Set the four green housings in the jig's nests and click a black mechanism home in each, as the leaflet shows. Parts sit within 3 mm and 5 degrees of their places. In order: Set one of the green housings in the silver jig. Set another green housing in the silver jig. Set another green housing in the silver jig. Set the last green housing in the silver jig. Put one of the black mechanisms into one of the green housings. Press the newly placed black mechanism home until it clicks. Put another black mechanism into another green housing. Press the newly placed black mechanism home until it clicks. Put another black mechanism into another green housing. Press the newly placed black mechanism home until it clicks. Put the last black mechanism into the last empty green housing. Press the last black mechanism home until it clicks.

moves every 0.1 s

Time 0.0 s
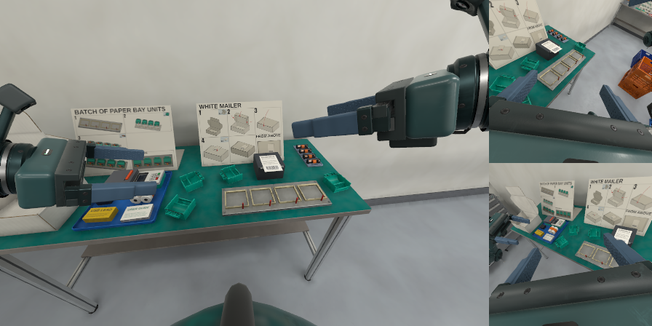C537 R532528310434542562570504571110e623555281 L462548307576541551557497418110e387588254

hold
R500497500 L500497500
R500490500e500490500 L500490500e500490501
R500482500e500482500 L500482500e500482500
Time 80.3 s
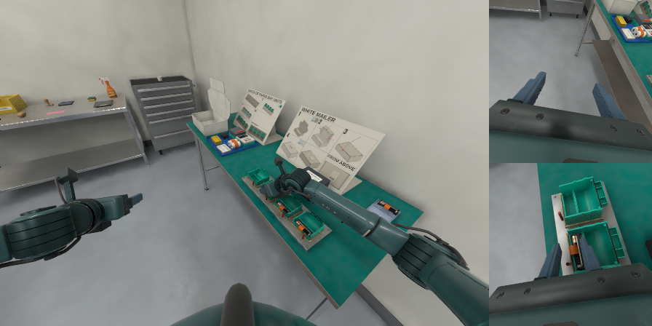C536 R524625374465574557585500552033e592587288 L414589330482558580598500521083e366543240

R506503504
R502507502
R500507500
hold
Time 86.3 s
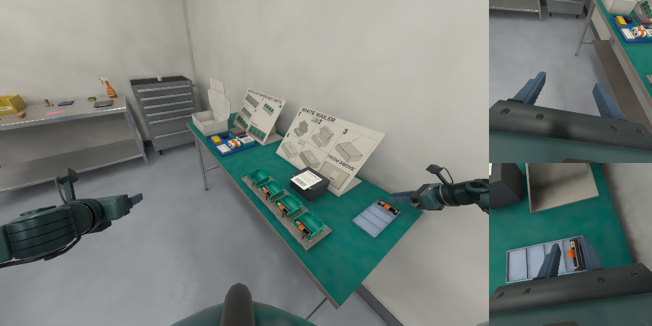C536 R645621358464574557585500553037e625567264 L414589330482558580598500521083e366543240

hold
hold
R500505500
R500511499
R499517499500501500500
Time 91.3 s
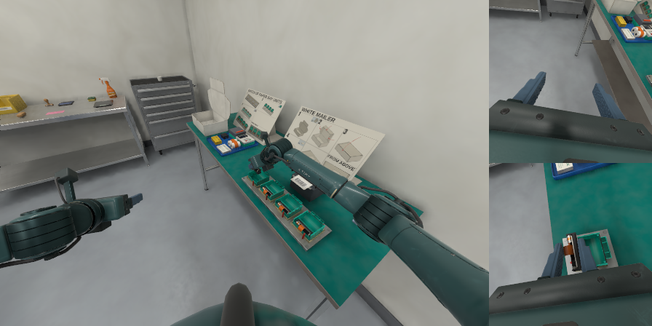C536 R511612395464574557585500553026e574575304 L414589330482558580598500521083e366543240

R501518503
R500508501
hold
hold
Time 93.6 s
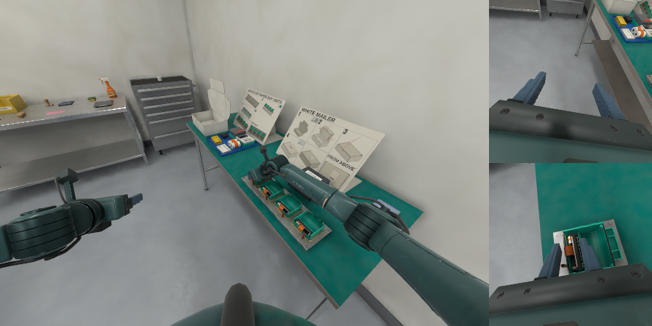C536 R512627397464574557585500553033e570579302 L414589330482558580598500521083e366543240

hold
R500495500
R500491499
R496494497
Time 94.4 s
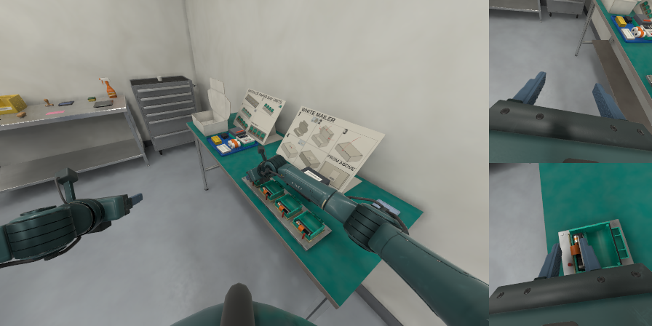C536 R509626395464573558585500553033e570580302 L414589330482558580598500521083e366543240

R499512502
R499512502
hold
R500504500498500500500
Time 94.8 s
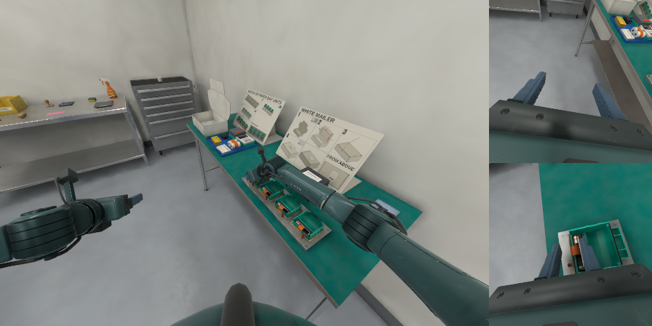C536 R506629395465573558585499553033e566582302 L411590329482557580598500522083e363545240

R502497499
R505495502
R508496505
R506503503
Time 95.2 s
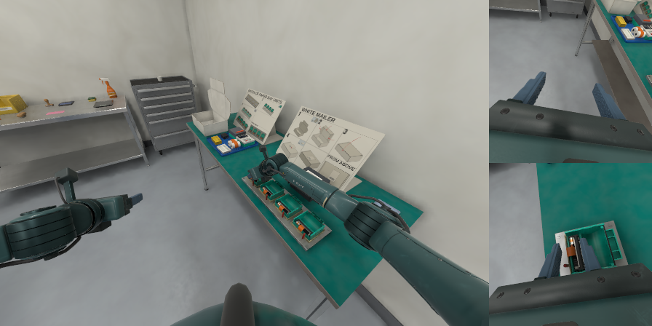C536 R512626397465574557585500552033e570579303 L414589330482558580598500521083e366543240

R502508501
R500506500
hold
hold
R500500500500500500482
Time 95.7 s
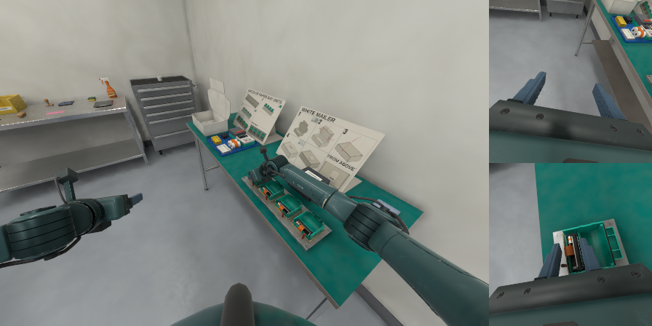C536 R512628397465574557585500553033e570579302 L414589330482558580598500521083e366543240

hold
hold
hold
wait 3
R500498500
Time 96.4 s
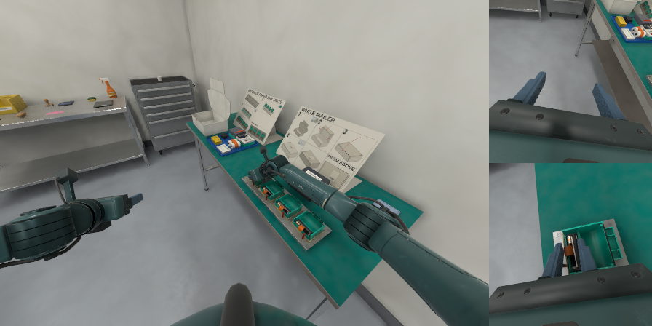C536 R512628397465574557585500553026e570579302 L414589330482558580598500521083e366543240

R500496500
R500494500
R500496500
R500498500
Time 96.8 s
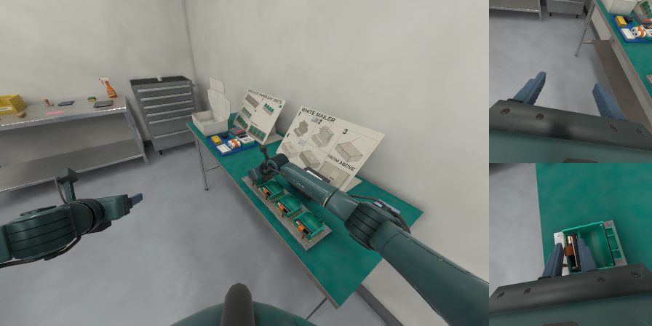C536 R512626397465574557585500552026e571579302 L414589330482558580598500521083e366543240

R500499500
hold
hold
R500503500
R500506500500500500511
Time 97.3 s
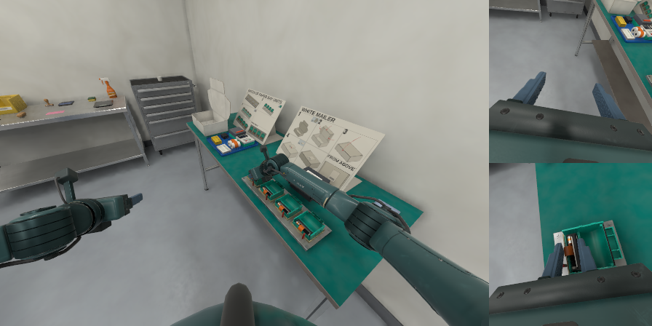C536 R512627397465574557585500553026e571579302 L414589330482558580598500521083e366543240

hold
hold
hold
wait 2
R501494500
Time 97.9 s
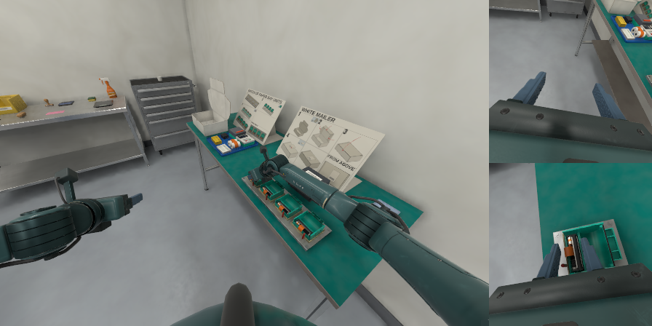C536 R512627396465574557585500553037e570579302 L414589330482558580598500521083e366543240

R502487499500500500540
R505477494501500500540
R511471488501500500540
R520472479501500501540
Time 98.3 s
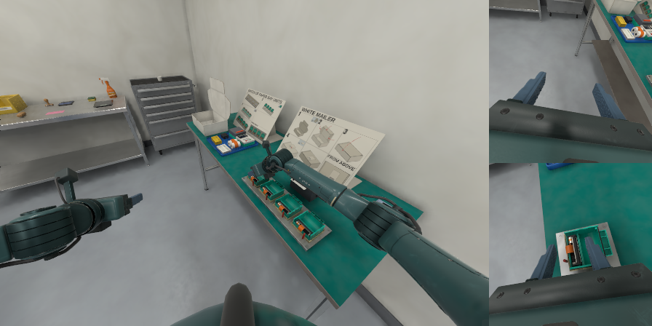C536 R514618394465573558585500552055e577578301 L414589330482558580598500521083e366543240

R526477472502500502540
R531482467503500502540
R533485465503500502537
R534486464503500503500
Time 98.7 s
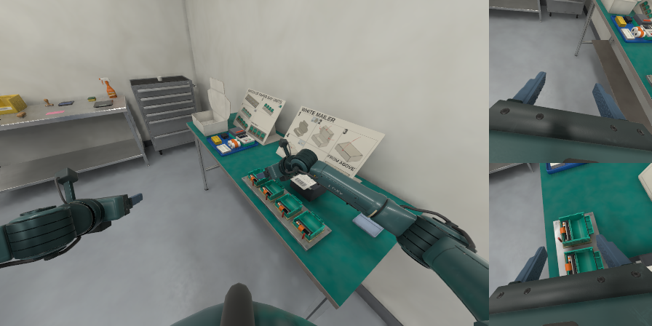C536 R525609382463570561585499552087e597579291 L414589330482558580598500521083e366543240

R534486464503499503500
R534486464503499502500
R534486464503500502500
R534486464502500503500
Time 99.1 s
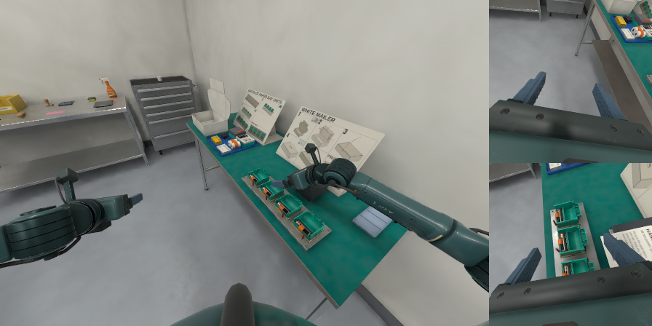C536 R542602364461565565585499552110e615575275 L414589330482558580598500521083e366543240

R534485464502500502500
R535485464503500502500
R535486464503500502500
R533486465503500502500
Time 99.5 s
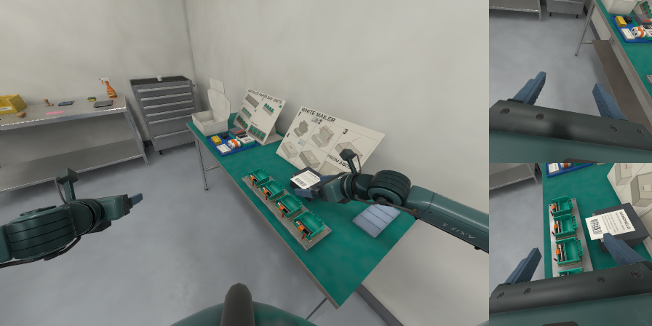C536 R557595348459561568585500552110e630561256 L414589330482558580598500521083e366543240

R529487469503500502500
R522490477502500502500
R514494486
R507498493
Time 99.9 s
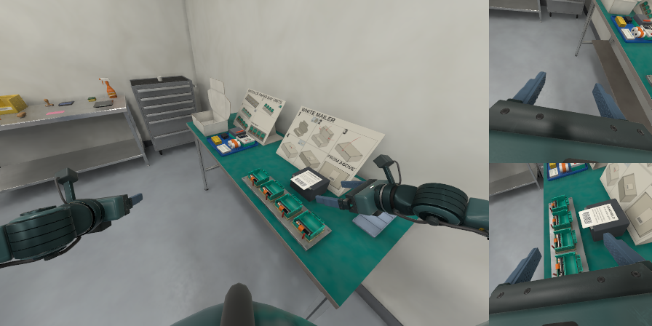C536 R566591336457558569585500553110e635541242 L413589328482558580598500522083e366543238

hold
R501500500
R501500501501500500500
hold
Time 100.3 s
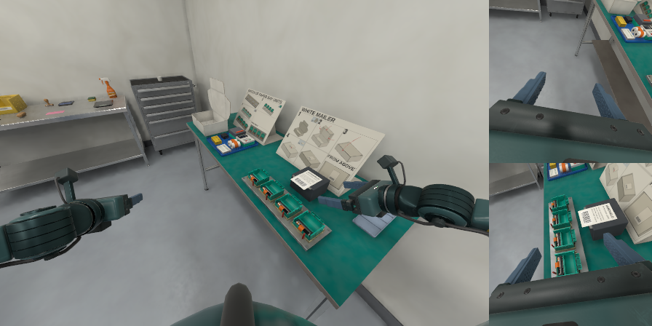C536 R567590337457558570585500552110e635539241 L414589330482558580598500521083e366543240

R500500500500500500500
hold
hold
hold
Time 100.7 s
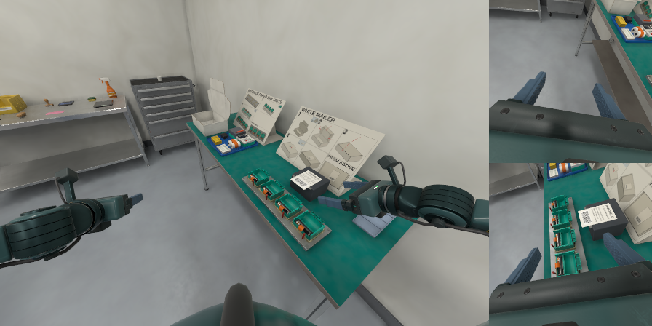C536 R567590337457558570585500552110e635539242 L414589330482558580598500521083e366543240

hold
hold
hold
hold
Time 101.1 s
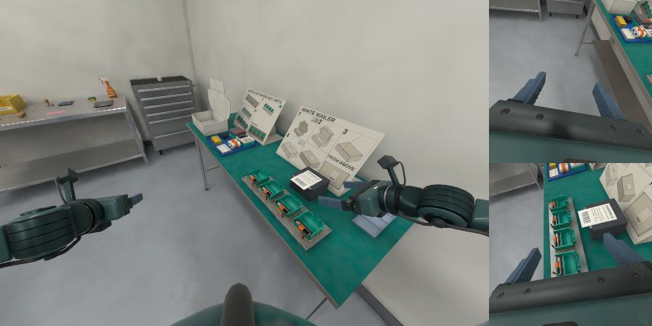C536 R567590337457558570585500552110e635539242 L414589330482558580598500521083e366543240

hold
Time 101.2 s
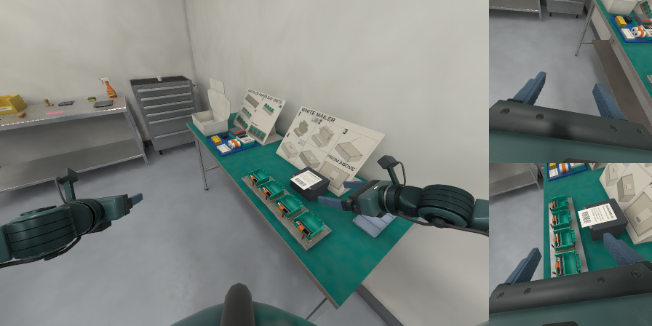C536 R567590337457558570585500552110e635539242 L414589330482558580598500521083e366543240

hold
hold
hold
hold
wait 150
done
